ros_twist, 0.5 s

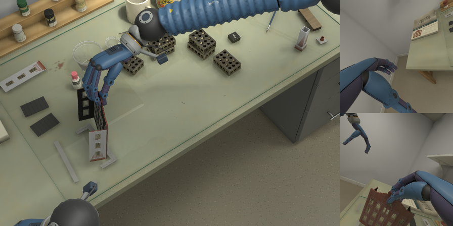R 901 -401 202, 18 57 -80, 76 43 48, 0, tips 15 33 144, 23 49 143, 6 47 142, -11 45 137. L 908 32 263, 0 0 -100, -100 0 0, 116, tips 15 27 139, 23 -111 142, 6 -111 142, -10 -112 137. Camera 570 402 1410, 10 -54 -83, -99 -17 -1

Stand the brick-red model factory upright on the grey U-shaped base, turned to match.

right_twist: {linear: {x: 0.012, y: 0.005, z: -0.015}, angular: {x: -0.07, y: 0.06, z: 0.49}}
right_gripper: {position: 0.000}
right_thumb: {thumb_x: 0.000, thumb_y: 0.000, thumb_z: 0.000}
right_index: {index_x: 0.000, index_y: 0.000, index_z: 0.000}
right_middle: {middle_x: 0.000, middle_y: 0.000, middle_z: 0.000}
right_ring: {ring_x: 0.000, ring_y: 0.000, ring_z: 0.000}
left_twist: {linear: {x: -0.001, y: 0.001, z: 0.000}, angular: {x: 0.00, y: 0.00, z: 0.00}}
left_gripper: {position: 0.116}
left_thumb: {thumb_x: 0.000, thumb_y: 0.000, thumb_z: 0.000}
left_index: {index_x: 0.000, index_y: 0.000, index_z: 0.000}
left_middle: {middle_x: 0.000, middle_y: 0.000, middle_z: 0.000}
left_ring: {ring_x: 0.000, ring_y: 0.000, ring_z: 0.000}
